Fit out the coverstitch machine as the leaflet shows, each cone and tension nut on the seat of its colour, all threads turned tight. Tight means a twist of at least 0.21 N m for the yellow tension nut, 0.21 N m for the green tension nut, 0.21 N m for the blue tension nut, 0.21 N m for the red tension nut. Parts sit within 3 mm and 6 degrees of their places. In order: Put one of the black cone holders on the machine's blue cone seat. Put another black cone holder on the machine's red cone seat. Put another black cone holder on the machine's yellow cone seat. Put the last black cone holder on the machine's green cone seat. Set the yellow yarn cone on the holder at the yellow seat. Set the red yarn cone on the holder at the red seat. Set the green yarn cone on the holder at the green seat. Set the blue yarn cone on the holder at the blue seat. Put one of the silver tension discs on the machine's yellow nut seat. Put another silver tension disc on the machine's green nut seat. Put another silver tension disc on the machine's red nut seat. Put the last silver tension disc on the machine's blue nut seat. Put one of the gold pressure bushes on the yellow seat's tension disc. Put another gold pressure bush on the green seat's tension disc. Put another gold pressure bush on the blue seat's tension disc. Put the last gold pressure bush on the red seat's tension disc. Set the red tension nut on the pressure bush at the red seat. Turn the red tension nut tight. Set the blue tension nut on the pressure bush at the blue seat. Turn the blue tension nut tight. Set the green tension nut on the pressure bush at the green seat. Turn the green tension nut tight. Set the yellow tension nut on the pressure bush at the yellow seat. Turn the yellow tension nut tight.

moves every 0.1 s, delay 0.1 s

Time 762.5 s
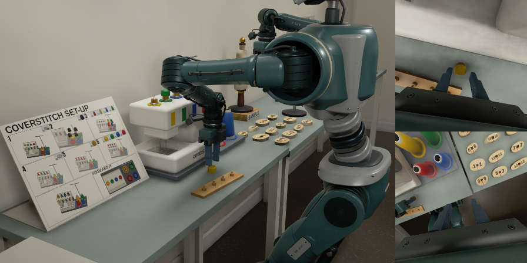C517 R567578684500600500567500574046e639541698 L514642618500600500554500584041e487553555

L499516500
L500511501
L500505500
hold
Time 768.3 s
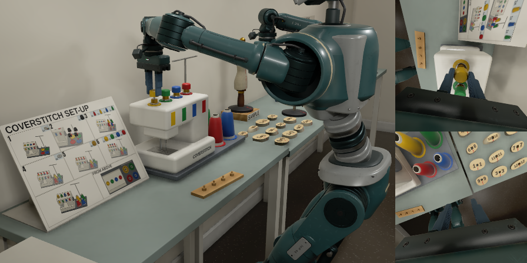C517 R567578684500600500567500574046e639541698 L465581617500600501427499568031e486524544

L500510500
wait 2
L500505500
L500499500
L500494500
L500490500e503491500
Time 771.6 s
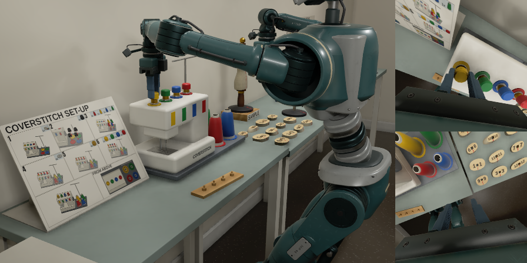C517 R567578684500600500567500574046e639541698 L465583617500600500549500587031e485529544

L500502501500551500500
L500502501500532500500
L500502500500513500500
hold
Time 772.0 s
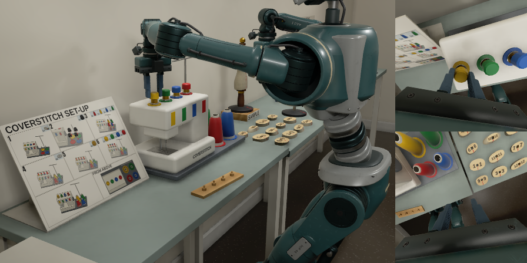C517 R567578684500600500567500574046e639541698 L465583617500600500588500547031e485529544

hold
L500502501500500500510
L500502501500500500509
hold
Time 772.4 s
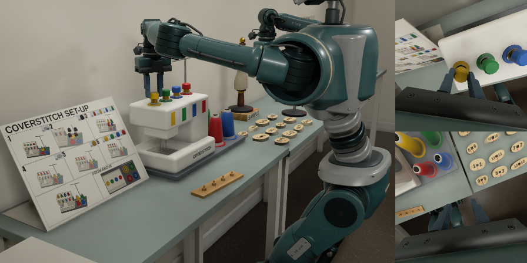C517 R567578684500600500567500574046e639541698 L465584617500600500589500546035e485530544

L500500500
L500499499500497500500
L500499499500477500500
L500500500500456500500
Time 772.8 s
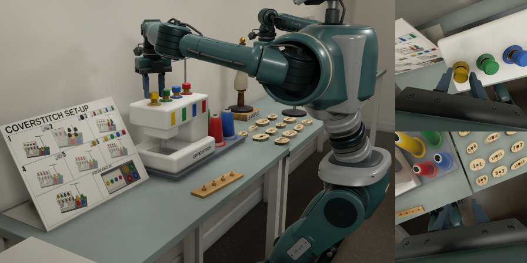C517 R567578684500600500567500574046e639541698 L465584617500600500588500547040e485530544

L500500500500445500500e502493500
L500500500500444500500
L500499500500444500500
L500500500500443500500
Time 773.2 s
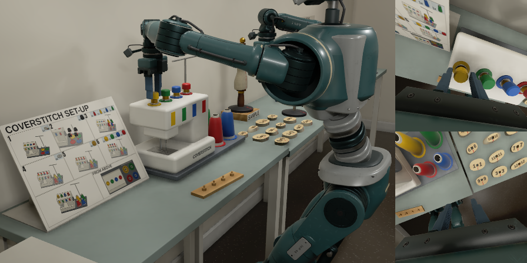C517 R567578684500600500567500574046e639541698 L465584617500600500527500596040e485527544

L500500500501443500500
L500500500500444500500
L500500500500443500500
L500500500500442500500e502493501
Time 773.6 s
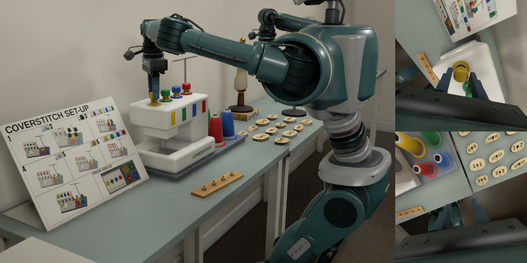C517 R567578684500600500567500574046e639541698 L465584617500600500457500590040e486526544

L500500500500443500500
L500499500500443500500
L500500500500443500500
L500500500500443500500e503492501
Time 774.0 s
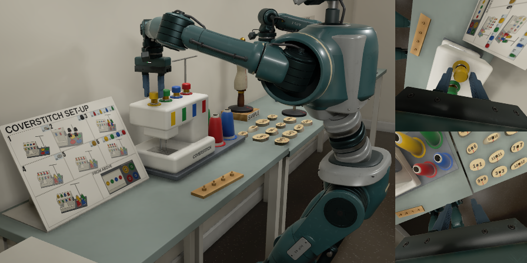C517 R567578684500600500567500574046e639541698 L465583617500600500402500519040e486523545

L500500500500443500500
L500499500500443500500
L500500500500444500500
L500500499500444500500
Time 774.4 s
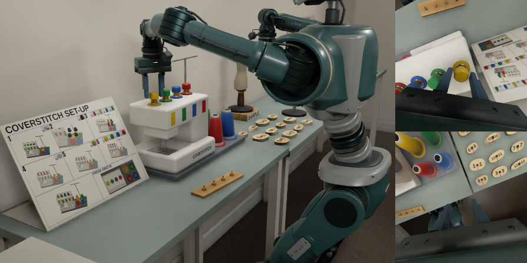C517 R567578684500600500567500574046e639541698 L465583617500600500414500449040e487521545

L500500500499443500500
L500500500499443500500e505490504
L500499500500444500500
L500499499500443501500
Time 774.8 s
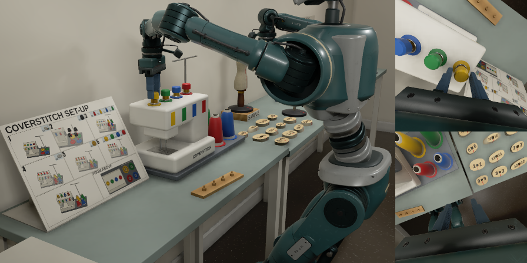C517 R567578684500600500567500574046e639541698 L465583617500600500489500401040e489517546

L500500500500443500500
L500500500500443500500
L499500500500444500500
L500499500500443500500e502497501
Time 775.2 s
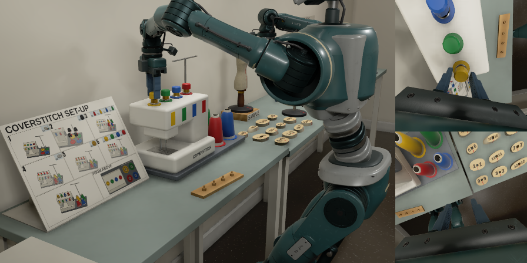C517 R567578684500600500567500574046e639541698 L465583617500600500565500424040e491514547

L500500500500444500500
L500500499500447500500
L500500500500466500500
L500500500500487500500
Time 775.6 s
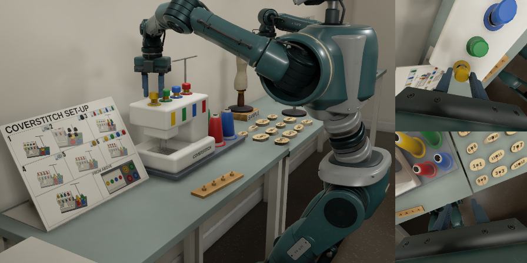C517 R567578684500600500567500574046e639541698 L465583617500600500600500491040e492512548

hold
L500500500500500500460
hold
hold
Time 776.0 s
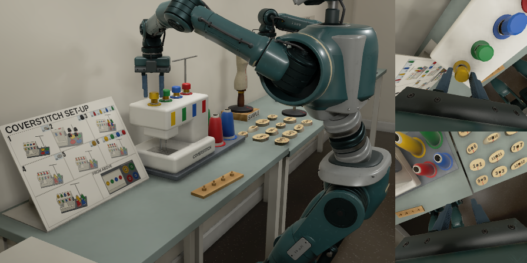C517 R567578684500600500567500574046e639541698 L465583617500600500600500496035e492512548

hold
L499500500500504500500
L499500500500523500500
L499500500500544500500
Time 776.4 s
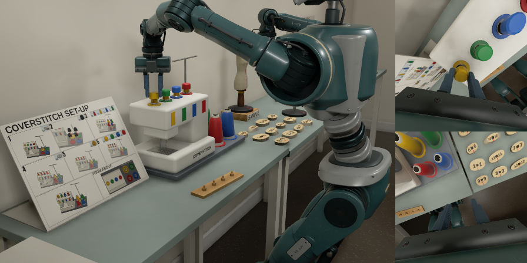C517 R567578684500600500567500574046e639541698 L465583617500600500599500490031e492513547

L499500500500555500500
L500500500500557500500
L500500500500557500500
L500500500500557500500
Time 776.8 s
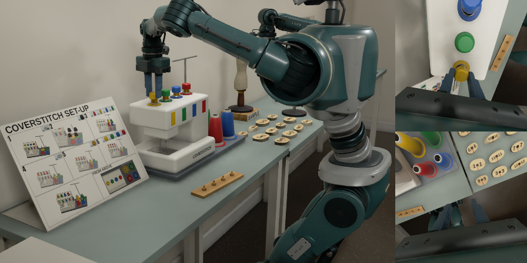C517 R567578684500600500567500574046e639541698 L465583617500600500564500423031e489517546

L500500500500557500500
L500500500500558500500e498504499
L500500500500558500500
L500500500500557500500
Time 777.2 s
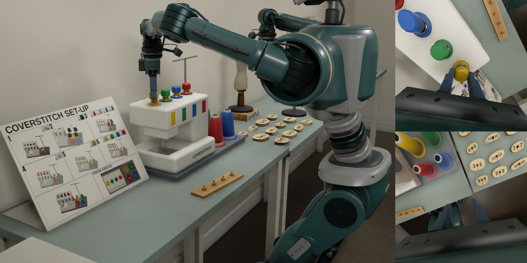C517 R567578684500600500567500574046e639541698 L465583617500600500496500400031e488519545

L500500500500558500500
L500500500500557500500
L500500500500558500500
L500500500500557500500
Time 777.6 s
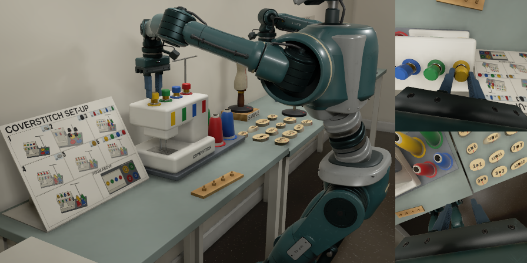C517 R567578684500600500567500574046e639541698 L465583617500600500418500443031e487523545

L500500500500556500500
L500500500500557500500e499503500
L500500500500558500500
L500500500500557500500
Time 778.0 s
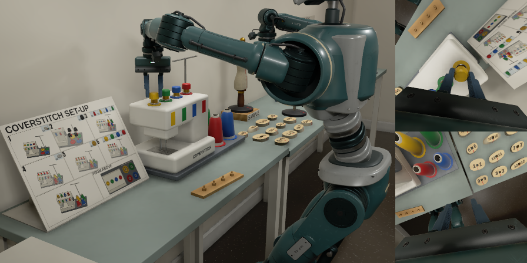C517 R567578684500600500567500574046e639541698 L465583617500600500402500522031e486525544

L500500500500558500500
L500500500500557500500
L499500500500557500500
L499500500500557500500e499503500
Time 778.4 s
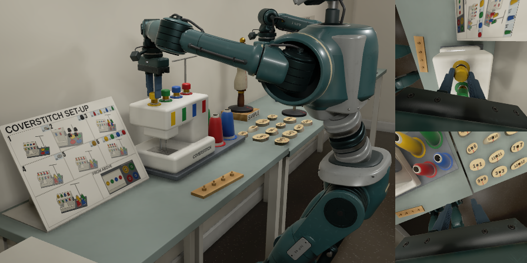C517 R567578684500600500567500574046e639541698 L465583617500600500450500587031e485528544

L499500501500556500500
L499500501500557500500
L499499501500558500500
L499499501500557500500e500501501
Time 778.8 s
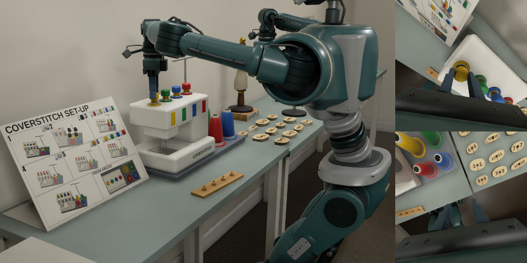C517 R567578684500600500567500574046e639541698 L465583617500600500530500595031e485529544

L499499501500558500500
L499499501500554500500
L500499501500534500500
L500499502500513500500
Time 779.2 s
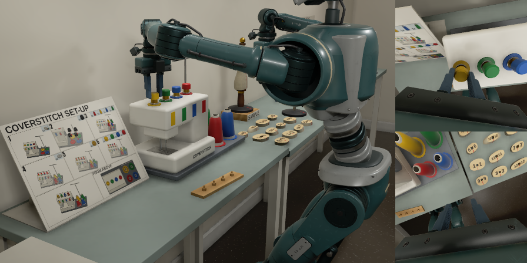C517 R567578684500600500567500574046e639541698 L465584616500600500588500547031e484530544

hold
hold
L500499502500499500510
L500499502500499500509
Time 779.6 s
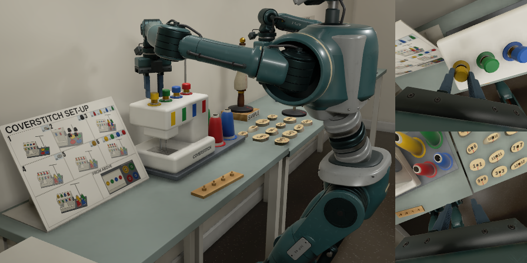C517 R567578684500600500567500574046e639541698 L465584616500600500591500542031e484531544

L500500501
hold
L500500499500496500500
L500500500500477500500
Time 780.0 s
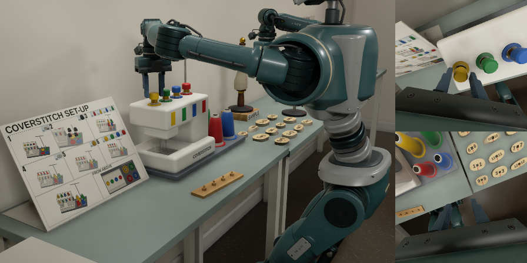C517 R567578684500600500567500574046e639541698 L465583617500600500590500543040e484530544

L500500500500456500500
L500500500500446500500
L500500500500444500500e501495501
L500500500500443500500
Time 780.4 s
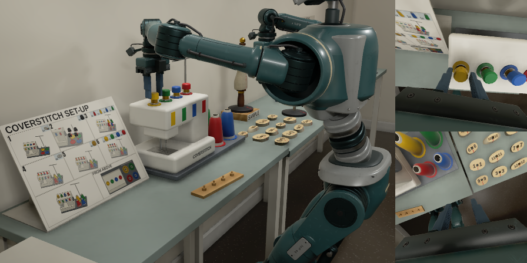C517 R567578684500600500567500574046e639541698 L465583617500600500548500588040e485529544

L500500500500442500500
L500500500500442500500
L500500500500444500500e502493500
L500500500500444500500
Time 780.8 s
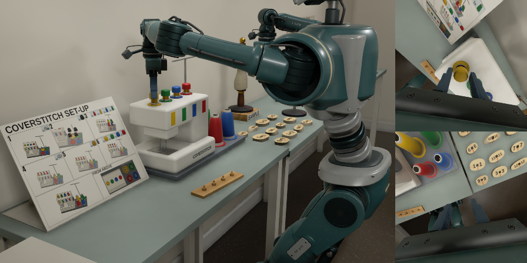C517 R567578684500600500567500574046e639541698 L465583617500600500477500597040e485528544

L500500500500443500500
L500500500500443500500
L500500500500442500500
L501500500500442500500
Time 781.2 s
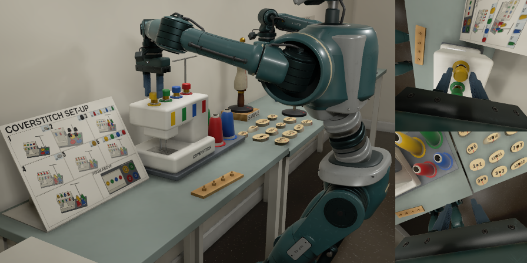C517 R567578684500600500567500574046e639541698 L465583617500600500409500541040e486525544

L500500500500442501500
L500500500500442501500e503491501
L500500500500443500500
L500500500500443500500
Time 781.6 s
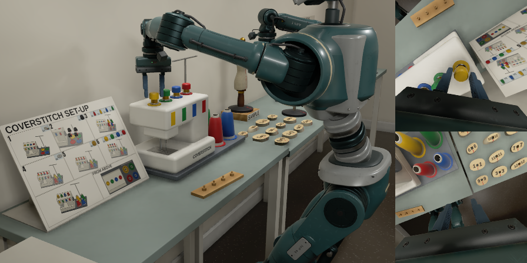C517 R567578684500600500567500574046e639541698 L465583617499600500408500460040e487522545

L499500499500443500500
L499500499500442500500
L500500500500443500500
L500500500500442500500e504491503
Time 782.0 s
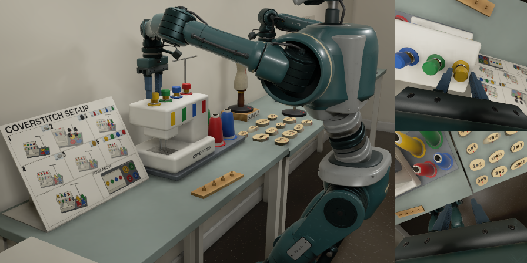C517 R567578684500600500567500574046e639541698 L465583617500600500468500405040e488520545

L500500500500443500500
L500499500500444500500
L500500500500442500500
L500500500500442500500
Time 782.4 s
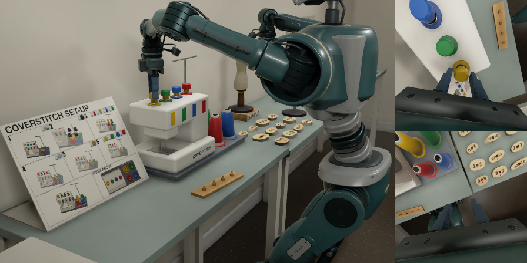C517 R567578684500600500567500574046e639541698 L465583617500600500548500412040e489517546

L500500500500443500500
L500500500500444500500
L500500500500447500500
L500500500500466500500
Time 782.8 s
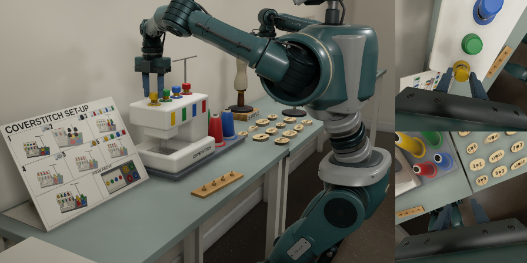C517 R567578684500600500567500574046e639541698 L465583617500600500597500476040e491514547

hold
L500500500500498500500
L500500500500500500460
hold
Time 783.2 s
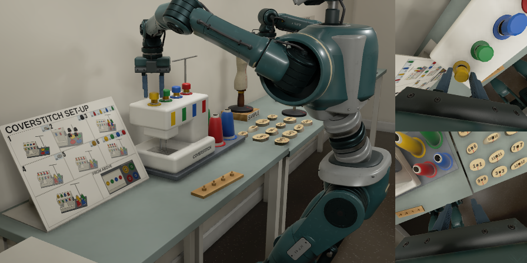C517 R567578684500600500567500574046e639541698 L465583617500600500600500496040e491513547

hold
hold
L499500500500504500500
L499500500500523500500e499501500
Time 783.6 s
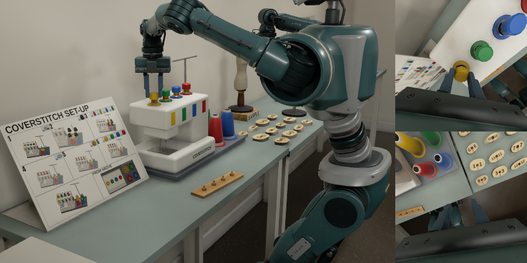C517 R567578684500600500567500574046e639541698 L465583617500600500600500496031e491513547

L499500500500544500500
L499500500500555500500
L499500500500558500500
L499500500500558500500
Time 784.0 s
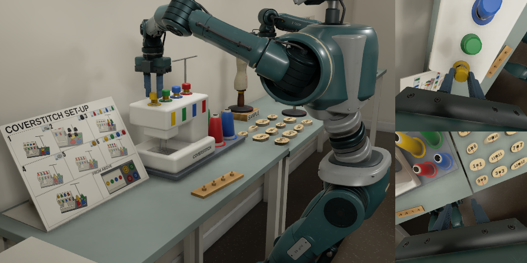C517 R567578684500600500567500574046e639541698 L465583617500600500585500447031e490515547

L500500500500558500500
L500500500500557500500
L500500500500557500500e498505499
L500500500500556500500
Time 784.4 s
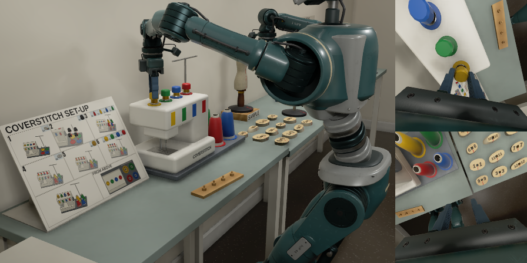C517 R567578684500600500567500574046e639541698 L465583617500600500507500400031e488519545

L500500500500557500500
L500500500500558500500
L500500500500557500500
L500500500500558500500
